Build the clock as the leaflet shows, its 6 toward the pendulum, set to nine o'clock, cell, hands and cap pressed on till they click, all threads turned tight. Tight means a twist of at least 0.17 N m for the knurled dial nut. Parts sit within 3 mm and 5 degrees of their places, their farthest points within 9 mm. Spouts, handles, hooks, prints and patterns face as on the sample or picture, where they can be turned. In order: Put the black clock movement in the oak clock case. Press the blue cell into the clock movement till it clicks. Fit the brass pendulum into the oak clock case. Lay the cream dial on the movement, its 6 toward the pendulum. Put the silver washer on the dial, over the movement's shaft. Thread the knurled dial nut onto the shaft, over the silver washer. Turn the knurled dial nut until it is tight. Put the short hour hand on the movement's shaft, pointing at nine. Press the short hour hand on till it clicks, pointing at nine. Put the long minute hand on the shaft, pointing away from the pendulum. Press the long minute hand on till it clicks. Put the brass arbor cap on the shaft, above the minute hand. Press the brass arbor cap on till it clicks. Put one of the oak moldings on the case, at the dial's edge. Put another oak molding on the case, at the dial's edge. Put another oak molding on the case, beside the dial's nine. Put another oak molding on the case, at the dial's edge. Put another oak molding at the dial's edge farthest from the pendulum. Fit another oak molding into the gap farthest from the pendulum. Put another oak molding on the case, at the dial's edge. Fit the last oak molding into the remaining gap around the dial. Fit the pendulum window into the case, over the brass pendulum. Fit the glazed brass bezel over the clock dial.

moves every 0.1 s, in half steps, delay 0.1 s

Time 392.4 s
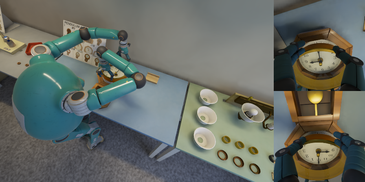C555 R456693413499600499410499544076t500454645i512545646m488550646e512643366 L486694462502600501577499436076t500546646i512454647m488452646e412646476

hold
R505504507 L495506491
R505514507 L497516493
R505518507 L497520493
R505518507 L497520493
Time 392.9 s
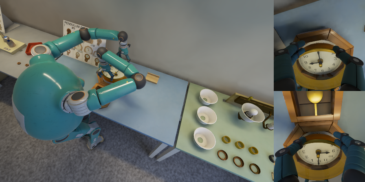C555 R456695413499600499410499544076t500454645i512545646m488550646e512644366 L486696462502600501577499436076t500546646i512454647m488452646e412647476

R503516505 L497518491
R503516505 L497518491
R503516507 L497518493
R505518507e503504496 L497520493
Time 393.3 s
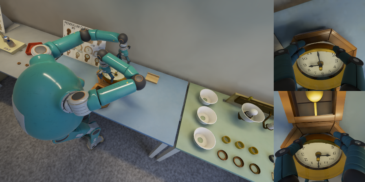C555 R455700413499600499410499544076t500454645i512545646m488550646e513647366 L486701462502600501577499436076t500546646i512454647m488452646e412649476

R505518507 L499518494
R503514505 L499516492
R503508505 L497510491
hold
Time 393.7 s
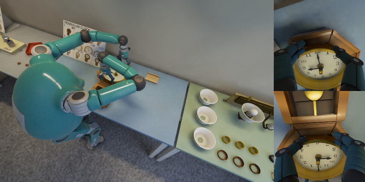C555 R456704413499600499410499544076t500454645i512545646m488550646e513649365 L486704462502600501577499436076t500546646i512454647m488452646e412651476

hold
hold
R502496502i500499500 L501502496m500503501
R500496500t500499500i500501500m500497500 L502500500t500501500i500499500m500502501
R498496498t500497500i500502500m500498500 L504500503t500502500i500498500m500501500
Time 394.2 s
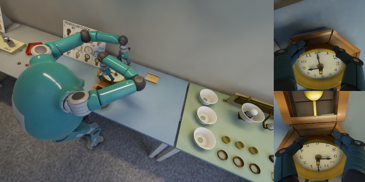C555 R455703413499600499410499544076t500454645i512545646m488549646e513649365 L486704462502600501577499436076t500546646i512454647m488452647e412651476

R497494495502500500500t500497500i500503500 L503496505t500503500m500500499
R499484496t500497500 L501484504m500499500
R500472498 L500470502m500499500
R500456500t500499500 L500456500
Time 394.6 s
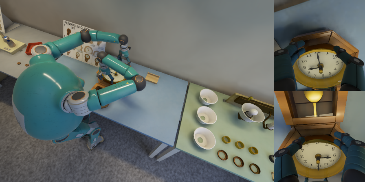C555 R455700412499600500410499544080t500451645i512548646m488548646e513647365 L487701463502600500576499435079t500549646i512453647m488452647e413649476

R500446500 L500448500
R500452500 L500450500
R500464500 L500462500
R500482500 L500480500
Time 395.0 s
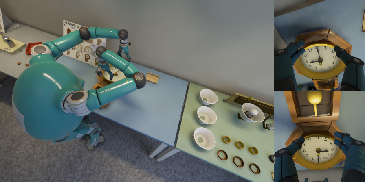C555 R455690412499600500410499544080t500451645i512548646m488548646e513641365 L487691463502600500576499435079t500549646i512453647m488452646e413644475

R500494500
hold
hold
R498516500 L499516504
R494532499 L501532508
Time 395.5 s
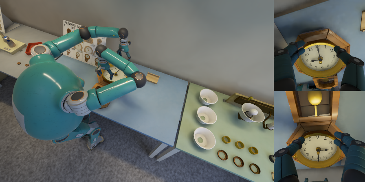C555 R455690412499600500410499544080t500451645i512548646m488548646e513641365 L487691463502600500576499435079t500549646i512453647m488452646e413644475

R492542497 L502542511
R492544497 L503544509
R494542499 L499542504
R498536500 L500536500
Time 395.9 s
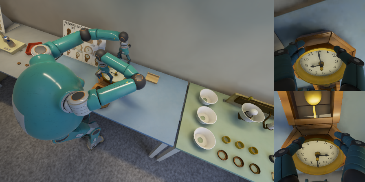C555 R453699411499600500410499544080t500451645i512548646m488548646e512646366 L487700465501600500576499435079t500549646i512453647m488452646e413648476

R500532500 L500530500
R500528500 L500526498
R502516502 L499516496
R503504505 L497506495
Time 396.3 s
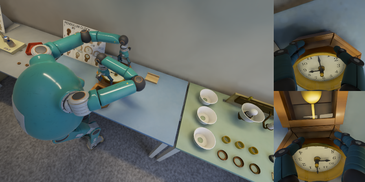C555 R453705412499600500410499544080t500451645i512548646m488548646e512650366 L487706465502600500576499435079t500549646i512453647m488452646e412652476

R505500507 L495500495
R505500509 L495500493
R507500509 L495500491
R505500507 L495500493
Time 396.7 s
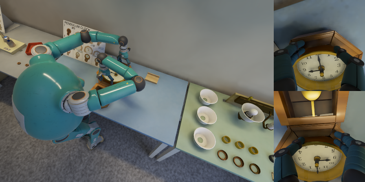C555 R454705413499600500410499544080t500451645i512548646m488548646e512651366 L486706463502600501576499435079t500549646i512453647m488452646e412652476

R503500505 L497500495
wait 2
Rt500502500i500498500m500497500 Lt500498500i500501500m500502500
Rt500504500i500497500m500496500 Lt500496500i500502500m500503500
hold
Ri500497500 Li500502500
Rt500503500 Li500502500m500503500
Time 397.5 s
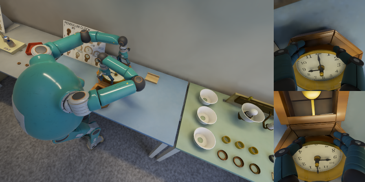C555 R455705414499600500410499544076t500453645i512545646m488547646e512651366 L485706463502600501577499436076t500547646i512454647m488452646e412652477

Rm500496500
Rt500503500 Lt500497500
R504498503t500502500 L496498497500500502500i500501500m500504500
R506494503500496500500m500497500 L494496497500498502500
R508494501500492500500i500501500 L492496499500494500500
R510494500502490498500t500501500 L490496500500492500500
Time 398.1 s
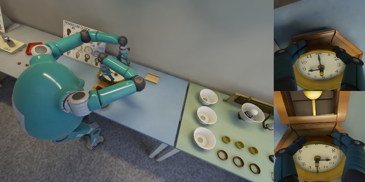C555 R455705413498600499409499542075t500453645i512544646m488547646e512651366 L485706463501600501578500437075t500547646i512456647m488453646e412652477

R510498500502490498500m500498500 L490500500498492500500t500498500m500503500
R508502501 L492502499498494500500
R506504503502496500500 L494504497i500499500m500502500
Lt500499500
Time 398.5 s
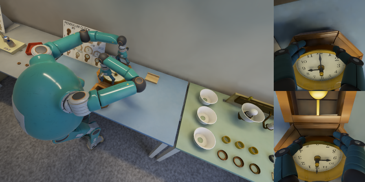C555 R457705412499600500407499537076t500453645i512545646m488547646e513651364 L484706464502600501582499442075t500547646i512456647m488453646e410652478

Rm500498501
Ri500501500
hold
R501500504m500498500 L498502498t500499500m500501500
R500498500t500499500i500502500m500499500 L500500500t500500499i500498500
R498498498t500498500i500503500m500500499e500490500 L501500504t500501500i500497500m500499500
R497498495t500498500m500501500 L503500507t500502500
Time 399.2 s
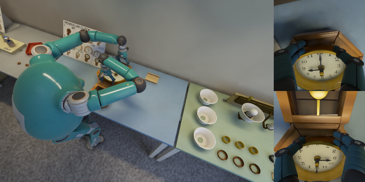C555 R457705412499600500407499537076t500453645i512545646m488547647e514651364 L483706464502600501581499442076t500548646i512455647m488453646e410652478

R497488493t500498500m500501500 L503488507500500500500
R499472496 L504470503t500501500
R500454498 L502452500
R500438500 L500438500
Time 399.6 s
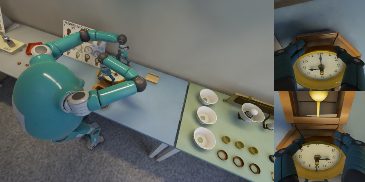C555 R456702411499600501407499537080t500451645i512548646m488548646e514648363 L484703465501600500581499442079t500549646i512453647m488452646e410651478

R500436500 L498436500
R500446500 L498446500
R500464500498500500500 L500466502
L500484502
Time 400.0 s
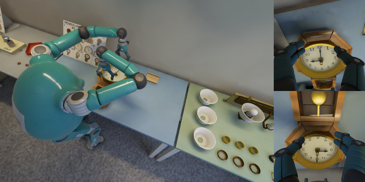C555 R456690411499600501407499536080t500451645i512548646m488548646e513641363 L484690465502600500581499442080t500549645i512452647m488452646e411644477

hold
hold
hold
R512498490500506500500 L487504492500498500500
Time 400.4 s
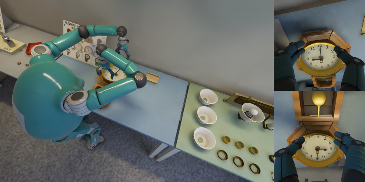C555 R456688411499600500407499536080t500451645i512548646m488548646e513640364 L484688465501600500581499442080t500549645i512452647m488452646e411643477

R524494476500512500500 L468506484
R540492458500520500500 L446512472500496500500
R555488442500530500500 L425516463500494500500
R569486429500536500500 L410518458500492500500
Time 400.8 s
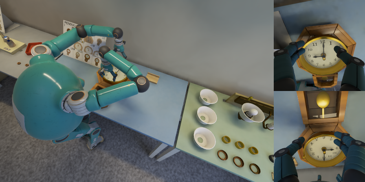C555 R464686403499600500413499550080t500451645i512548646m488548646e518639351 L473691460502600501583499444080t500549645i512452647m488452646e403645483

R579484420500540500500e519480365 L398516458498492502500
R581484417498542500500e506474361 L389510473498492502500
R581482417498544500500 L385498494498492502500
R579484416498544500500 L387488519498492502500
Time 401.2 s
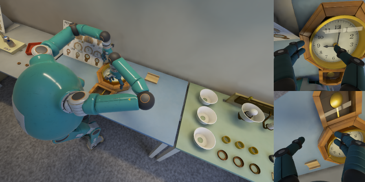C555 R480683387499600501430498572080t500451645i512548646m488548646e520635328 L452693454502600501586499449080t500549645i512452647m488452646e391647489

R581482417498542498500 L394476538498492502500
R582484415498542500500 L396474551500492502500
R579484416498542500500 L397472553500492502500
R574486425498538498500 L397470553500492502500
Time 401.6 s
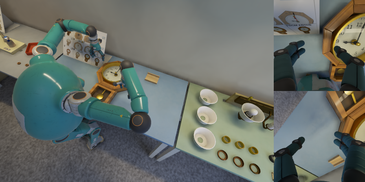C555 R497679369499600501457499590080t500451645i512548646m488548646e513630299 L429688462502600500589498454080t500549645i512452647m488452646e366644495

R564488436498532498500 L397470553500494502500
R547490453498524500500 L399472554498494502500
R529494471500516500500 L400472552498492502500
R515498484500508500500 L406474549500492502500
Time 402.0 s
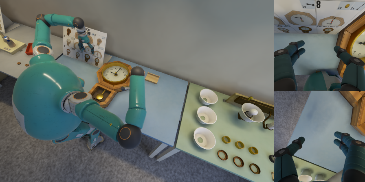C555 R510677356499600501479499598080t500451645i512548646m488548646e501625282 L404681475502600499592498460080t500549645i512452647m488452646e331633488

L418476543500494502500
L440482532500496502500
L460488521
L482496511
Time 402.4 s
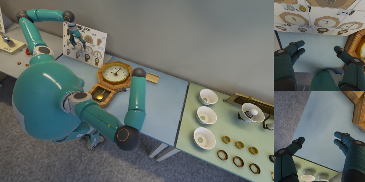C555 R510677355499600501480499598080t500451645i512548646m488548646e501624281 L390677481501600499593499463080t500549645i512452647m488452646e315624478

hold
hold
hold
hold
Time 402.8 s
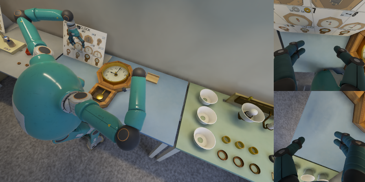C555 R510677355499600501480499598080t500451645i512548646m488548646e501624281 L389677482501600499593499463080t500549645i512452647m488452646e315624477

hold
hold
hold
hold
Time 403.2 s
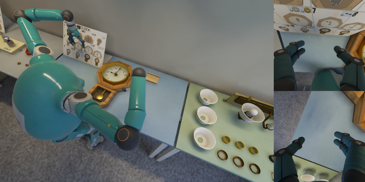C555 R510677355499600501480499598080t500451645i512548646m488548646e501624281 L390677482501600499593499463080t500549645i512452647m488452646e315624477

hold
hold
hold
hold
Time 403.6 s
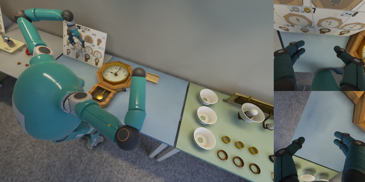C555 R510677355499600501480499598080t500451645i512548646m488548646e501624281 L390677482501600499593499463080t500549645i512452647m488452646e315624477

done
